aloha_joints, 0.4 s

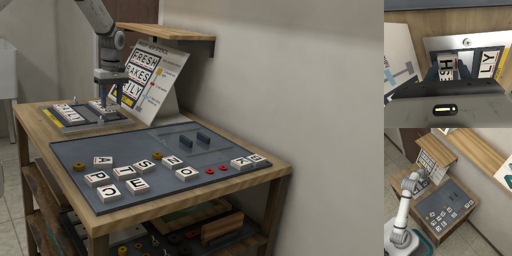R joints -31 50 84 0 47 122, 595 322 76, 0 0 -100, -100 1 0, 47. Torso joints 546. Base. Camera 72 -747 434, 61 71 -35, 78 -62 9
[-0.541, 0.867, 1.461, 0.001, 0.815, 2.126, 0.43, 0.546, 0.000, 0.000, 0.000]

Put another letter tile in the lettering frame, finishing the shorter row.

[-0.544, 0.923, 1.404, -0.009, 0.813, 2.149, 0.35, 0.546, 0.000, 0.000, 0.000]
